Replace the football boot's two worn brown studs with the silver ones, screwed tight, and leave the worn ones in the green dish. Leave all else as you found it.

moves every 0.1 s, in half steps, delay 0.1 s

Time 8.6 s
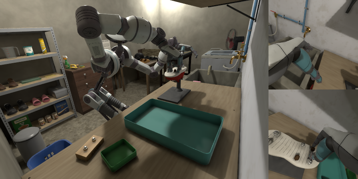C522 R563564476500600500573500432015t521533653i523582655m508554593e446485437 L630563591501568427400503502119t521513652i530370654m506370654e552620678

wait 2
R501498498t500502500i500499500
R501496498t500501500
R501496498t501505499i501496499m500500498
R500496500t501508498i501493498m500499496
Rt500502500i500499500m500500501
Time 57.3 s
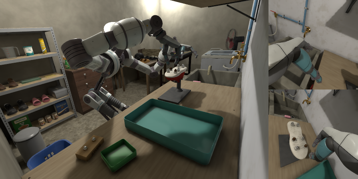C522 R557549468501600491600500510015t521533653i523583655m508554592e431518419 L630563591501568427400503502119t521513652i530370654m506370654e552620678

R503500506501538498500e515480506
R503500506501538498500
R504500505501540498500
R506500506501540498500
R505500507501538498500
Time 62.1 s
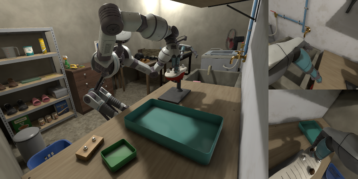C522 R564563474500600500483500401004t522540653i524574656m508554593e473483445 L630563591501568427400503502119t521513652i530370654m506370654e552620678

Rt501508498i501491497
Rt501508498i501491497m500500496
R500500500m500500496
Rm500500496
Rt501508498m500500496
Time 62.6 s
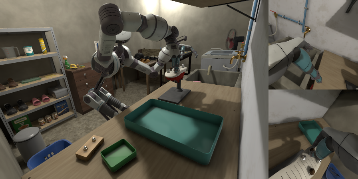C522 R564563474500600500483500401003t522541653i524573655m509554587e472483445 L630563591501568427400503502119t521513652i530370654m506370654e552620678

hold
Rm500500496
R500500500498486499500t501509498i501491498
R500500500498464499500m500500496
R500500500500434500500i502490497m500501497
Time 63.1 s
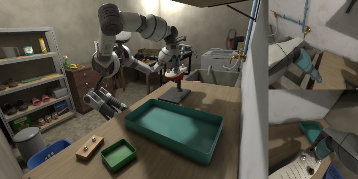C522 R564563474500600500490500400002t522541653i524573655m509554582e472483445 L630563591501568426400503502119t521513652i530370654m506370654e552620678

R499500497500410500500e422548438
R499498497500396500500
R499498497501392498500
R500498500501394498500
R498498499501398498500e415600439
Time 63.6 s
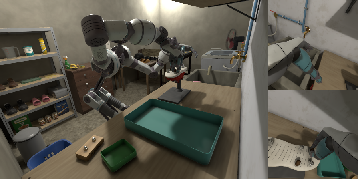C522 R564563474499600500567501426003t522541653i525573655m509556579e453495431 L630563591501568426400503502119t521513652i530370654m506370654e552620678

R501498498501402498500
R501498498501408498500
R501498498504414498500
R501498498503418499500
R501500498503420499500
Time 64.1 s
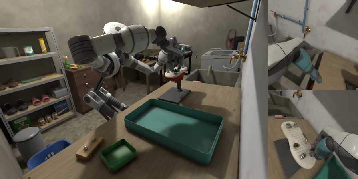C522 R564563474500600499600500499003t522541653i525573655m509556579e438515420 L630563591501568426400503502119t521513652i530370654m506370654e552620678

R501500498503420499500e506534490
R501502498502420501500
R501502498502420501500
R502502501502418501500
R502502501501412503500
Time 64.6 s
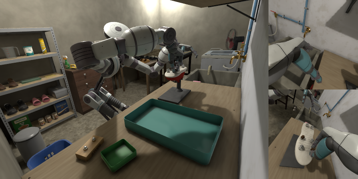C522 R564563474501600499576500565003t522541653i525573655m509556579e440522418 L630563591501568427400503502119t521513652i530370654m506370654e552620678

R502504501501406503500e582498511
R502504501500398504500
R502504501500402504500
R502502501501432503500
R502502501501466503500
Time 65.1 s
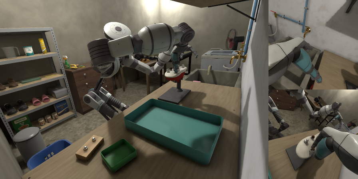C522 R565563474501600500500500600003t522542653i525573655m509556579e462520422 L630563591501568427400503502119t521513652i530370654m506370654e552620678

hold
R498498499
R500498500
R500498500
R500498500
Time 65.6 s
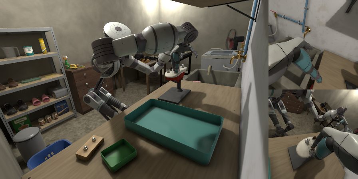C522 R565563474500600500495500600003t522541653i525573655m509556579e464519423 L630563591501568427400503502119t521513652i530370654m506370654e552620678

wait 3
R500496500
R498488499
R495470497498504499500
R488456488496512495500
R470448468492520490500
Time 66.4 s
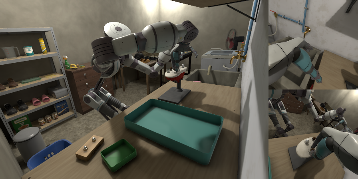C522 R564560474500600500496500600003t522541653i525573655m509556579e463518423 L630563591501568427400503502119t521513652i530370654m506370654e552620678

R450450447490526489500
R434456431489528487500
R427466423489530487500
R425480419486530487500
R425492419486530487500
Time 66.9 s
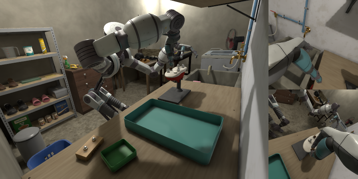C522 R550548458510599489522509597003t522541653i525573655m509556579e437524417 L630563591501568426400503502119t521513652i530370654m506370654e552620678

R425506419488530488500
R426518417488530488500
R429530419488532488500
R432540423486532487500
R431546427486530487500
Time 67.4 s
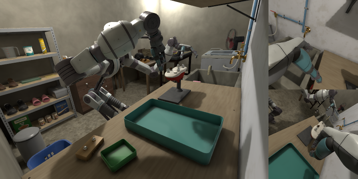C522 R531552436516595474549515586003t522541653i525573655m509556579e413546415 L630563591501568426400503502119t521513652i530370654m506370654e552620678

R431550427486530487500
R433552428486530487500e425600521
R436554428488530488500e428594528
R436556428487530490500e432592532
R436554428486532487500e436592539
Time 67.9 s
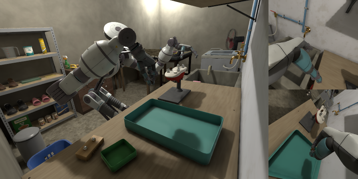C522 R516564419518590461569517570003t522541653i525573655m509556579e398568419 L630563591501568426400503502119t521513652i530370654m506370654e552620678

R433556428486532487500e437590544
R433554428486530487500
R435554429486530487500
R436554428486532487500
R436554428486532487500
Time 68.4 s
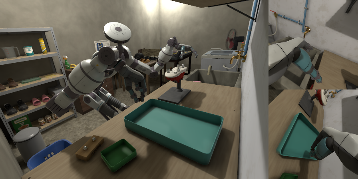C522 R497579398514583445589513544003t522541653i525573655m509556579e379595434 L630563591501568426400503502119t521513652i530370654m506370654e552620678

R437556429486530487500
R437556429486530487500
R436556428486530487500
R437554429486530487500
R443550432487528490500
